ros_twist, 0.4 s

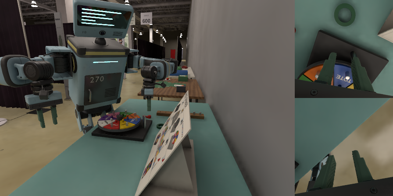R 419 -393 169, 0 0 -100, 13 -99 0, 32. L 455 103 130, 0 0 -100, 75 -66 0, 30. Base. Camera 1121 -467 433, -74 62 -27, 64 77 0

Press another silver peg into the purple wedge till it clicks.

right_twist: {linear: {x: 0.000, y: 0.000, z: 0.000}, angular: {x: 0.00, y: 0.00, z: 0.00}}
right_gripper: {position: 0.032}
left_twist: {linear: {x: 0.055, y: 0.262, z: -0.041}, angular: {x: -0.01, y: -0.01, z: 0.00}}
left_gripper: {position: 0.030}
cmd_vel: {linear: {x: 0.000, y: 0.000}, angular: {z: 0.000}}
